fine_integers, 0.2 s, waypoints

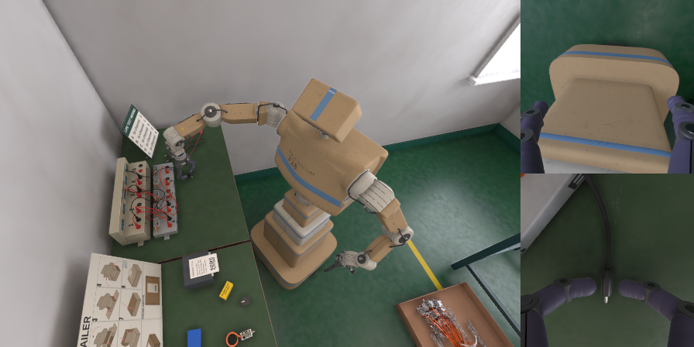R 450 -492 808, -3 8 -100, -93 -36 0, 21, tips 0 -19 130, 0 19 130. L 27 314 502, -13 -23 -96, 99 7 -15, 126, tips 0 75 146, 0 -74 147. Base. Camera 655 374 1890, -39 -46 -80, -79 62 2
45038,-49166,80793,-25500,17421,1134,2138,0,-1927,13024,0,1871,13048,2656,31411,50188,20640,22487,-4035,12610,0,7452,14603,0,-7404,14656,0,0,0

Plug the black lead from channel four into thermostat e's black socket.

45074,-49198,79728,-25487,17427,1037,2118,0,-1911,12976,0,1953,12999,2584,31385,50175,20626,22492,-4089,12610,0,7454,14603,0,-7404,14655,-4,3,0
